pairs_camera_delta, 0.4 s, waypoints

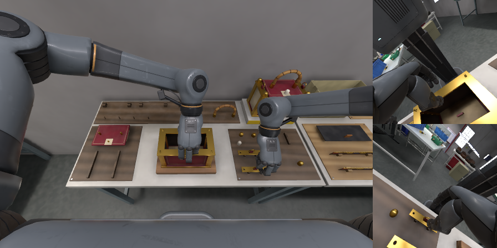R 289 149 578, 0 58 81, 0 81 -58, 27, tips 17 25 124, 26 69 125, 6 69 124, -13 40 66. L -5 84 513, -2 57 82, 0 -82 57, 33, tips 17 -22 124, 26 -71 125, 6 -71 124, -13 -40 64. Base. Head 0 55. Camera 1405, 0 -57 -82

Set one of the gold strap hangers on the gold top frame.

R: position x=-3 y=+11 z=+15 rotation rx=+0.6 ry=-0.3 rz=-0.3 grip=+1 thumb thumb_x=+0 thumb_y=+0 thumb_z=+0 index index_x=+0 index_y=+0 index_z=+0 middle middle_x=+0 middle_y=+0 middle_z=+0 ring ring_x=+0 ring_y=+0 ring_z=+0 | L: position x=-82 y=-24 z=-33 grip=+1 thumb thumb_x=+0 thumb_y=+0 thumb_z=+0 index index_x=+0 index_y=+0 index_z=+0 middle middle_x=+0 middle_y=+0 middle_z=+0 ring ring_x=+0 ring_y=+0 ring_z=+2 | head pan=+0.1 tilt=+0.0
